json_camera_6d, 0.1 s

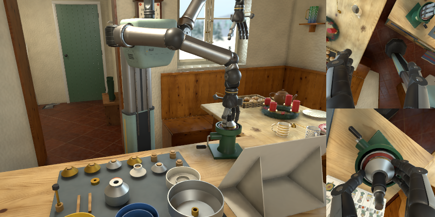R 329 68 1173, 1 94 33, 61 -26 74, 68, tips 0 -46 145, 23 33 147, 0 40 147, -23 34 146. L 449 -435 1421, 1 95 31, -77 21 -60, 126, tips 0 76 145, 23 -74 147, 0 -74 147, -23 -74 147. Base. Camera 607, -2 -95 -31
{"right": {"position": [0.329, 0.068, 1.173], "rotation": [-0.789, -0.193, 0.583, 0.614, -0.264, 0.744], "gripper": 0.068, "thumb": [0.000, -0.046, 0.145], "index": [0.023, 0.033, 0.147], "middle": [0.000, 0.040, 0.147], "ring": [-0.023, 0.034, 0.146]}, "left": {"position": [0.449, -0.435, 1.421], "rotation": [0.632, 0.235, -0.738, -0.775, 0.209, -0.597], "gripper": 0.126, "thumb": [0.000, 0.076, 0.145], "index": [0.023, -0.074, 0.147], "middle": [0.000, -0.074, 0.147], "ring": [-0.023, -0.074, 0.147]}, "base": [0.000, 0.000, 0.000]}

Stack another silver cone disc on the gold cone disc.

{"right": {"position": [0.330, 0.068, 1.172], "rotation": [-0.789, -0.193, 0.583, 0.614, -0.264, 0.744], "gripper": 0.066, "thumb": [0.000, -0.045, 0.145], "index": [0.023, 0.032, 0.147], "middle": [0.000, 0.039, 0.147], "ring": [-0.023, 0.033, 0.146]}, "left": {"position": [0.449, -0.435, 1.421], "rotation": [0.632, 0.235, -0.738, -0.775, 0.209, -0.597], "gripper": 0.126, "thumb": [0.000, 0.076, 0.145], "index": [0.023, -0.074, 0.147], "middle": [0.000, -0.074, 0.147], "ring": [-0.023, -0.074, 0.147]}, "base": [0.000, 0.000, 0.000]}
